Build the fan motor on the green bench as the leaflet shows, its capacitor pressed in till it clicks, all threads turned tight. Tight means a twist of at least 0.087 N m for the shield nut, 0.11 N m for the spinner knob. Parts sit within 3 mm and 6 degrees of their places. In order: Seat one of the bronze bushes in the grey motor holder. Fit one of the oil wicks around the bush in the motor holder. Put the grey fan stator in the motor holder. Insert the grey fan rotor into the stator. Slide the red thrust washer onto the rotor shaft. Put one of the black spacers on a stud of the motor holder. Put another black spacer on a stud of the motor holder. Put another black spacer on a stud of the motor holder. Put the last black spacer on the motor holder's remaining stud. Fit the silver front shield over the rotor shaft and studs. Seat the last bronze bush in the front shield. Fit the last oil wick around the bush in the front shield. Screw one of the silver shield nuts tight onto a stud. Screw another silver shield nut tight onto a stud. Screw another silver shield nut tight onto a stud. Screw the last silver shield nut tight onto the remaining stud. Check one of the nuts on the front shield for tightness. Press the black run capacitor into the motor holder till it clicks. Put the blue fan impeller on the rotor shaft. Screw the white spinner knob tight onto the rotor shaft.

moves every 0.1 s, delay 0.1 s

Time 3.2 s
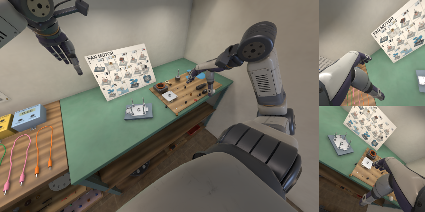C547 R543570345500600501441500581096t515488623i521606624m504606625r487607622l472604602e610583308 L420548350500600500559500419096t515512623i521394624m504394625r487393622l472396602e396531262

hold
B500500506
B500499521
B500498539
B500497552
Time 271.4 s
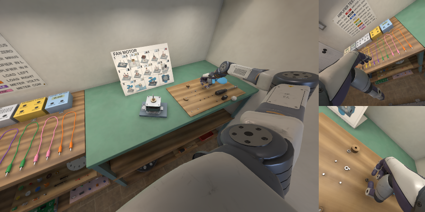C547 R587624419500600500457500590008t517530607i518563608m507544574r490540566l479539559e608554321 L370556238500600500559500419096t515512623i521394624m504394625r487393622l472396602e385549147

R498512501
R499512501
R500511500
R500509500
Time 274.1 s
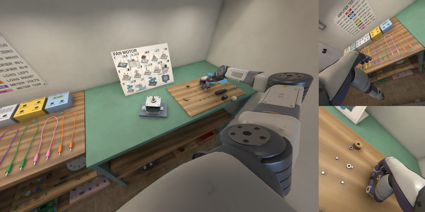C547 R586631420500600500458500591000t518535606i519556608m507544567r491540559l479540554e607556322 L370556238500600500559500419096t515512623i521394624m504394625r487393622l472396602e385549147

R500490500500499501500m500500498r499501499l500501499
R498483499500497501500
R495476498500494501500
R487469494500488500500r500501499
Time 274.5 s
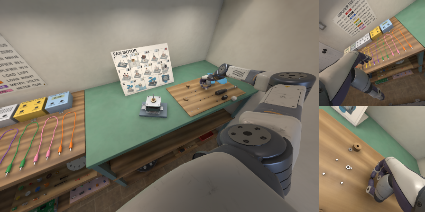C547 R586627420500600500457500590000t518535606i519556608m507544564r490541558l479541552e607555321 L370556238500600500559500419096t515512623i521394624m504394625r487393622l472396602e385549147

R477465489500480501500
R468465486500474501500
R464470484501470501500
R463477483500470501500
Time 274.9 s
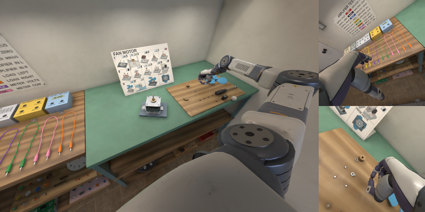C547 R578615416499600500438499578000t518535606i519556608m507544564r490542557l479541552e609553320 L370556238500600500559500419096t515512623i521394624m504394625r487393622l472396602e385549147

R462481483500470502500
R462484483499470502500
R461486483499470502500
R462487483499470501500
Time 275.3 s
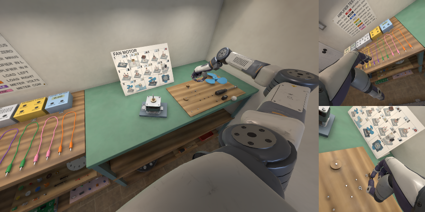C547 R564607410498600500413498548000t518535606i519556608m507544564r490542557l479541552e607554322 L370556238500600500559500419096t515512623i521394624m504394625r487393622l472396602e385549147

R461487483499470501500
R462488483499470501500e482504518
R461489483499470502500
R462489483499470502500
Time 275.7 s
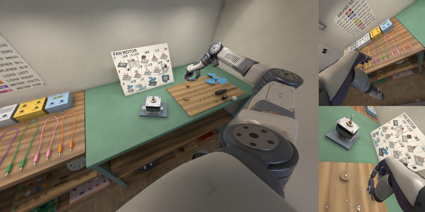C547 R550602403497600498401497511000t518535606i519556608m507544564r490542557l479541552e601556328 L370556238500600500559500419096t515512623i521394624m504394625r487393622l472396602e385549147

R462491483499470501500
R462491483499470501500
R461492483499470501500
R461492483498470501500
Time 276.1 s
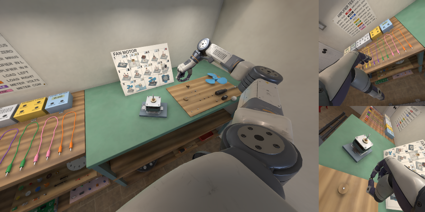C547 R535598397496600497404496472000t518535606i519556608m507544564r490542557l479541552e592558336 L370556238500600500559500419096t515512623i521394624m504394625r487393622l472396602e385549147

R462493483499470500500
R462493483499470500500
R461493483499470500500e461500517
R461494483498470500500e459496516
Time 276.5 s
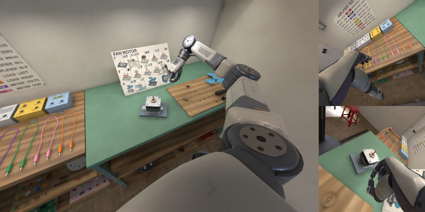C547 R521595390498600494422494437000t518535606i519556608m507544564r490542557l479541552e579560343 L370556238500600500559500419096t515512623i521394624m504394625r487393622l472396602e385549147

R461495483498470500500e457498514
R461497482498470500500e456496513
R461498483499471500500e457489511
R461500483499470500500e457478509
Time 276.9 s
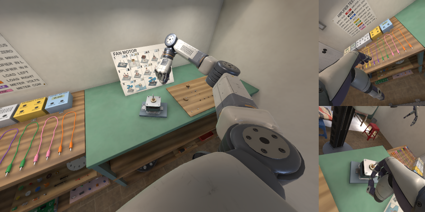C547 R506593384500600492453493412000t518535606i519556608m507544564r490542557l479541552e563559349 L370556238500600500559500419096t515512623i521394624m504394625r487393622l472396602e385549147

R460502483499470500500e455472506 Le500500501
R462508483499471500500e454475503
R463516483499471500500e451482501
R470524486499476500500e458492499
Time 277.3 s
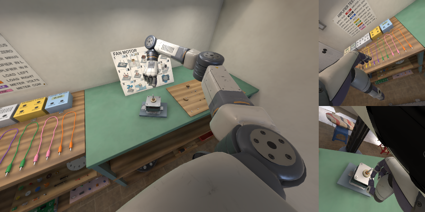C547 R491594377504600491490492401000t518535606i519556608m507544564r490542557l479541552e546550352 L370555238500600500559500419096t515512623i521394624m504394625r487393622l472396602e385550147

R480528491500482500500e470499498
R490527496500490500500e483504498
R497521498e493507499
R500514500
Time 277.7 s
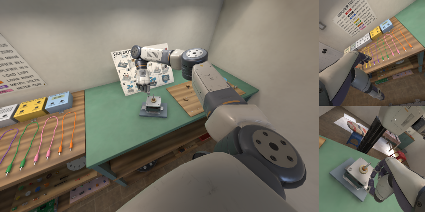C547 R483604373506599492515491402000t518535606i519556608m507544564r490542557l479541552e533548351 L370556238500600500559500419096t515512623i521394624m504394625r487393622l472396602e385550147

R500508500
R500504500
hold
hold
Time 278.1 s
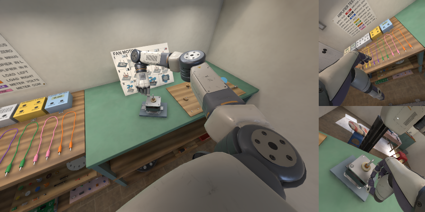C547 R483607373506599492516491402000t518535606i519556608m507544564r490542557l479541552e533550351 L370555238500600500559500419096t515512623i521394624m504394625r487393622l472396602e385550147

hold
R500501501
R500503502
R500504501
R500504500
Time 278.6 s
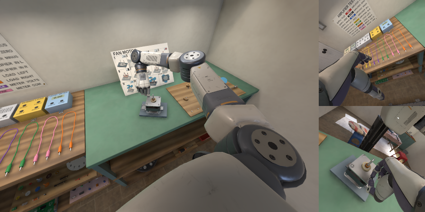C547 R483608374506599492516491402000t518535606i519555608m507544564r490542557l479541552e532550351 L370555238500600500559500419096t515512623i521394624m504394625r487393622l472396602e385550147

R500503500
R501503500
R500503500
R500503500
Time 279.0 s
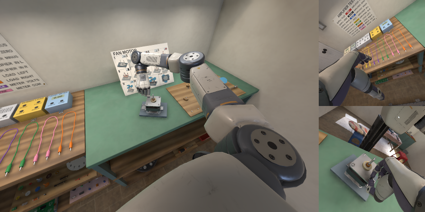C547 R483609374506599492516491402000t518535606i519556608m507544564r490542557l479541552e532551351 L370555238500600500559500419096t515512623i521394624m504394625r487393622l472396602e385550147

R500502500
R500502500m500500501
R500503500
hold
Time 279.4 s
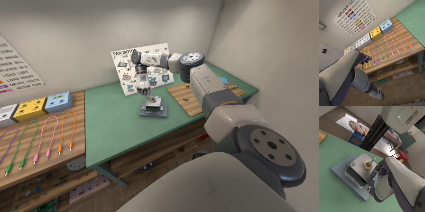C547 R483610374506599492516491402000t518535606i519556608m507544564r490542557l479541552e532551351 L370555238500600500559500419096t515512623i521394624m504394625r487393622l472396602e385550147

R500503500500506500500
R500502501500514500500
R500502501500529500500
R500502502500543500500e542500502
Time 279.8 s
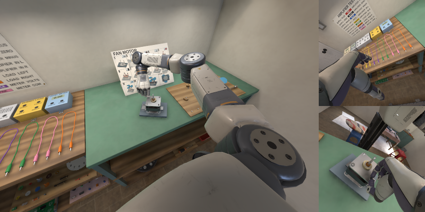C547 R483610374506599492509491401000t518535606i519556608m507544565r490542557l479541552e534552352 L370555238500600500559500419096t515512623i521394624m504394625r487393622l472396602e385550147

R501502502500557500500
R501502502500564500500e571496494 Le502498499
R502501502499568500500
R502501502499568500500e574493482
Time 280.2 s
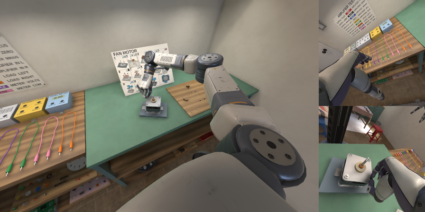C547 R482611374500600491447492415000t517535606i519556608m507544565r490542557l479541552e553552351 L370556238500600500559500419096t515512623i521394624m504394625r487393622l472396602e385550147

R502501502499562501500
R502501501500554501500
R502501501500548501500e537490483
R501502501500543501500e526482486
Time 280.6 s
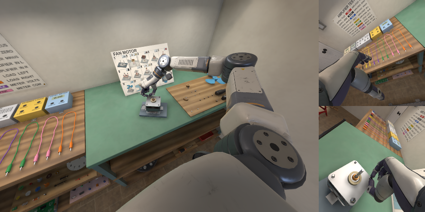C547 R483610375493600493403492479000t517535606i519556608m507544565r490542557l479541552e576549345 L370555238500600500559500419096t515512623i521394624m504394625r487393622l472396602e385549147

R501502500500537501500
R501502500500532500500
R500501500500522500500
R500501500500511500500
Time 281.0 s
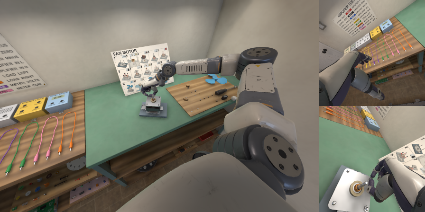C547 R483610375490599497405491529000t517535606i519556608m507544565r490542557l479541552e584543340 L370555238500600500559500419096t515512623i521394624m504394625r487393622l472396602e385549147

hold
hold
hold
Rt500502500i500497499
R500501500500498499500t500501500i500499500
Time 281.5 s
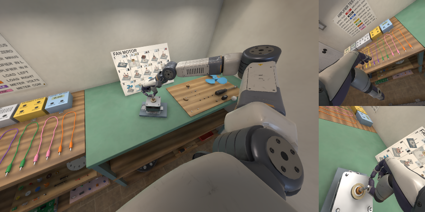C547 R483610375490599498408491538000t517535606i519556608m507544565r490542557l479541552e584542340 L370555238500600500559500419096t515512623i521394624m504394625r487393622l472396602e385549147

R499502501498487494500t500498500i500502500e491508506
R498502501496476489500t500497501i500503500e480512512
R497502500494467487500
R497500499495460492500t500498500e466505516
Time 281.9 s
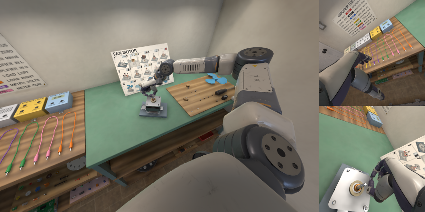C547 R483611375500600494402501519003t517533606i519558608m507544565r490542557l479541552e581544342 L370555238500600500559500419096t515512623i521394624m504394625r487393622l472396602e385549147

R498498498497454499500t500500499i499502500m500500501r500500501l500500501
R499497498497447504500t500501499m500500502r500499502
R499498499496441505500m500499505r500499504l500500503e452513515
R499500499496436505500m500500506r500499504l500500503
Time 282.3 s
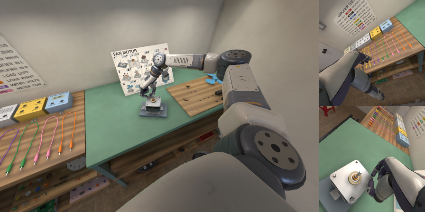C547 R483610374507599492409503459004t517533606i518560608m507544566r490541559l478541553e569548347 L370556238500600500559500419096t515512623i521394624m504394625r487393622l472396602e385549147

R499501499496433506500t500500501m500500506r500499504l500500503e432509513
R500502498495432506500m500500502r500499504
R500502498496432505500m499500502l500500502e432505502
R501502498496442504500m499500502r500500502
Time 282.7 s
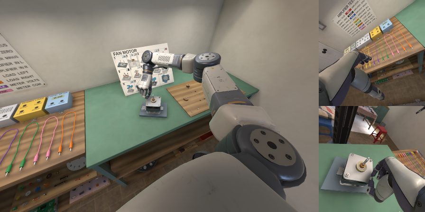C547 R483611374505600492472494404004t517533607i518561608m507544572r490540564l478541556e547552352 L370556238500600500559500419096t515512623i521394624m504394625r487393622l472396602e385549147

R500500500498464501500r500500502
R501500501r500500501l500499501
R501500501501497499500
hold
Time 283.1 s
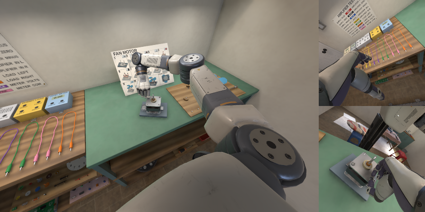C547 R483611374507599491514491401004t517533607i518561608m506543574r490540566l478540558e533553351 L370556238500600500559500419096t515512623i521394624m504394625r487393622l472396602e385549147

Rl501500501
Rt500503500i500496500l501499501
Rt501505500i501495500
Ri501495500
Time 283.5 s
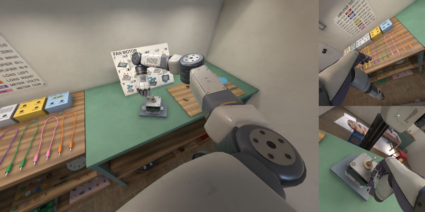C547 R483611374507599492514491401002t517534607i518559608m506543574r490540566l479539559e533553351 L370556238500600500559500419096t515512623i521394624m504394625r487393622l472396602e385549147

R501501500t500498500i501494500
R501501500500501500500t500499499i500498499
R500501500501505499500t501503497i501496497m500500499r500501499l500500499
R500501501501512499500t501508495i501494495m500500497r500500497l501500497
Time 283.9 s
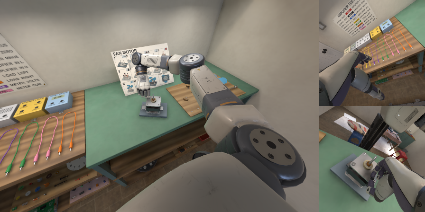C547 R483611374507599492514491401001t517534607i519556609m506543574r490540566l479539559e533553351 L370556238500600500559500419096t515512623i521394624m504394625r487393622l472396602e385549147

R500501501502525498500t501508495i501493495e521498502
R500500501502539497500t501509496i501492496m500500497r500500497
R500500502504553496500m500500497r500500497l501500497e550494500 Le501499500
R500500502504562495500m500500497
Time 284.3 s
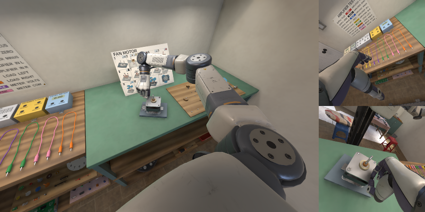C547 R483611374507599492478494403000t518535606i519556608m506544570r490540563l479539556e539553352 L370556238500600500559500419096t515512623i521394624m504394625r487393622l472396602e386549146

R501500502505566495500m500500497r500500497e566490493
R501500502504567495500i502492496m500500497r500500497l500500498 Le498501502
R501500501504563496500
R501500501504559496500m500500497r500501497l500501498
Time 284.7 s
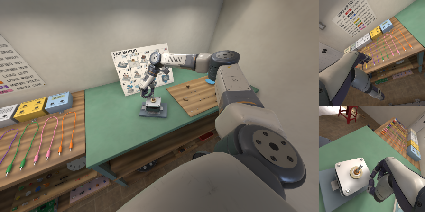C547 R483611375508599492412503452000t518536606i519555608m506544567r491540559l479539553e562549349 L370556238500600500559500419096t515512623i521394624m504394625r487393622l472396602e385549146

R501500501504554496500e535484486
R500500501504548497500
R500500500504544498500m500501498r499501499l500501499e513479492
R499500500503530499500
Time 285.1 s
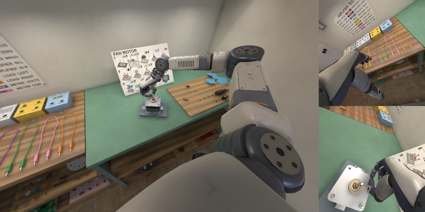C547 R483611375508599492402509518000t517536606i520555608m506544564r491541557l479540552e576544345 L370556238500600500559500419096t515512623i521394624m504394625r487393622l472396602e385549147

R499500500501516500500
Rt502508496r500502499l500501500
hold
hold
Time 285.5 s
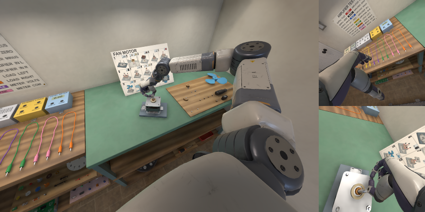C547 R483611375506599492408509538000t517535606i520555608m506545563r490542556l478541551e577540343 L370556238500600500559500419096t515512623i521394624m504394625r487393622l472396602e385549147

R499500500500499499500t501505498i500495497
R499500500500496499500t500501500i500499500r500499500
R499500500499484501500t500498500i500502500
R499500499498470502500t500496500i500504500
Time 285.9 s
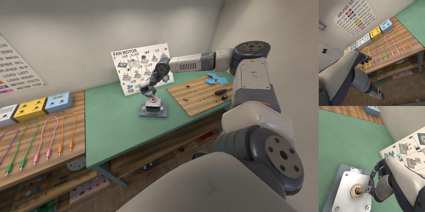C547 R483611375507599492407509535000t517535606i520555608m506545563r490542556l478542551e577540343 L370556238500600500559500419096t515512623i521394624m504394625r487393622l472396602e385549147

R499500500497458503500
R499499500496451504500t500498500
R499498499496447505500t500501500i499503500m500499504r500499504l500499501
R499499498496442506500m500498507l501498505
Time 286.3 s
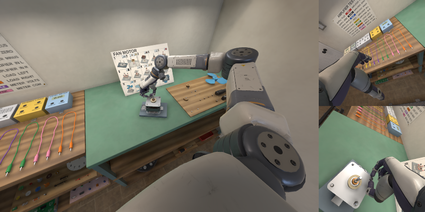C547 R483611375508599492402506481005t517531606i520558608m506545563r490542556l478542551e573545346 L370556238500600500559500419096t515512623i521394624m504394625r487393622l472396602e385549147

R499499498496436506500i499502500m500499509r500497505l500499504e444513515
R499501499495432506500r500499505l500499503
R499501499495432505500i499500500m500501504r500500504l500500502e429507508
R500502498495432505500m500500503r500501504
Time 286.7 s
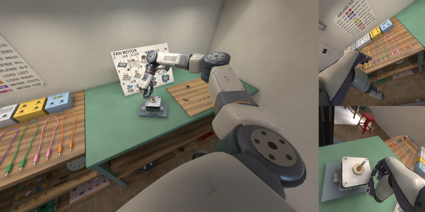C547 R483610374506600492447496415004t517533606i519561608m506543572r490539563l478540555e555551351 L370556238500600500559500419096t515512623i521394624m504394625r487393622l472396602e385549147

R501501498496436504500m500500502r500500502l500500502e439501499
R501501499498456503500r500500502l500500502
hold
R502500501501495499500
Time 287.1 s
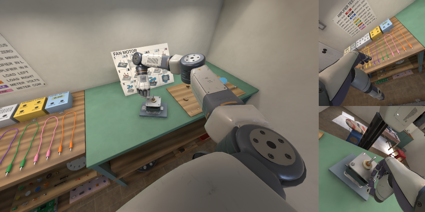C547 R483611373505599491515491402004t517533606i518561608m506543574r490540566l478540558e534553351 L370556238500600500559500419096t515512623i521394624m504394625r487393622l472396602e386549147

Rl501500501
R500500500500500499500
hold
hold
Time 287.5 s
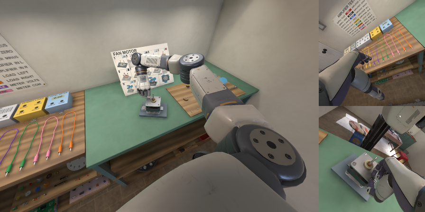C547 R483611373507599492516491402004t517533606i518561608m506543574r490540566l479540559e532552351 L370556238500600500559500419096t515512623i521394624m504394625r487393622l472396602e385549147

Rt501505500i501495500l500499501
hold
Rt500502500i500495500
R500500500500501500500t500498500i500495500
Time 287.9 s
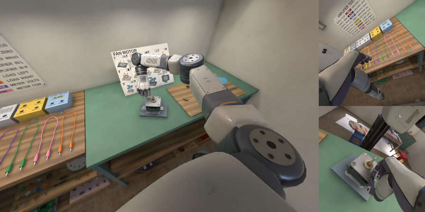C547 R483611374507599492516491402000t517535607i519557608m506543574r490540566l479539560e532553351 L370556238500600500559500419096t515512623i521394624m504394625r487393622l472396602e385549147

R500500500501506499500t500501498i500497498r500500499l500500499
R500500500501514499500t501505497i501495496m500500497r500500497l500500498
R499501501502529498500t501506497l501500497
R500501502503543497500t501503499i501498499m500500497r500500497e538498502 Le500500500
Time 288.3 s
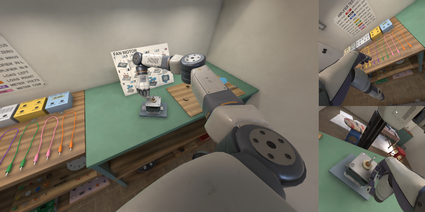C547 R483611374507599492505492400000t517534606i519556608m506543573r490540564l479539559e534553352 L370556238500600500559500419096t515512623i521394624m504394625r487393622l472396602e385549147

R500501502504555495500i500497499m500500497r500500497l501501497
R501500502504563495500t500504498i500496498m500500497e562491496
R501500502504567495500t500505498m500500497r500500497l500500498
R501500502505567495500t500506497i501495497m500500497r500500497l500500498
